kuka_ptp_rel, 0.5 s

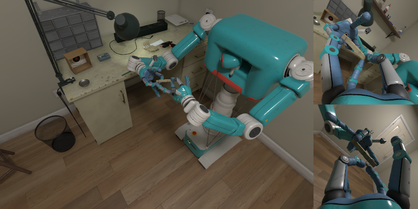R joints 49 17 1 73 109 -84 25, 546 -89 1007, -7 100 6, 100 7 3, 6, tips 0 -10 111, 75 0 122, 0 10 111, -80 0 121. L joints 53 8 -12 79 -77 73 -60, 493 -58 1020, -17 -98 1, -5 1 100, 4, tips 0 8 123, 75 0 122, 0 -10 122, -76 0 122. Torso joints 355. Camera 881 372 1540, -37 -52 -77, -82 57 1

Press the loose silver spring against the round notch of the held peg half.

R: GRIP(21.5)
R: SET_thumb({thumb_x 0.0, thumb_y -6.3, thumb_z 0.2})
R: SET_index({index_x 13.7, index_y 0.0, index_z -7.3})
R: SET_middle({middle_x 0.0, middle_y 6.6, middle_z -0.1})
R: SET_ring({ring_x -11.5, ring_y 0.0, ring_z -8.5})
L: GRIP(0.0)
